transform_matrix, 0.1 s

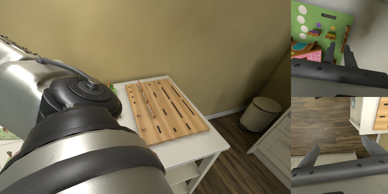R 401 46 347, 0 0 -100, 0 100 0, 110. L -104 673 107, 0 0 -100, -98 18 0, 24. Base. Head 64 39. Camera 78 77 519, 34 70 -63, 90 -44 0
right matrix: -1.000 0.001 0.000 0.401 0.001 1.000 0.000 0.046 0.000 0.000 -1.000 0.347; gripper: 0.110
left matrix: -0.182 -0.983 -0.003 -0.104 -0.983 0.182 0.001 0.673 0.000 0.004 -1.000 0.107; gripper: 0.024
base: 0.000 0.000 0.000
head: 1.118 0.679

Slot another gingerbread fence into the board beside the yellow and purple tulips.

right matrix: -1.000 0.001 0.000 0.401 0.001 1.000 0.001 0.046 0.000 0.001 -1.000 0.347
left matrix: -0.292 -0.956 -0.003 -0.085 -0.956 0.292 0.001 0.665 0.000 0.004 -1.000 0.119
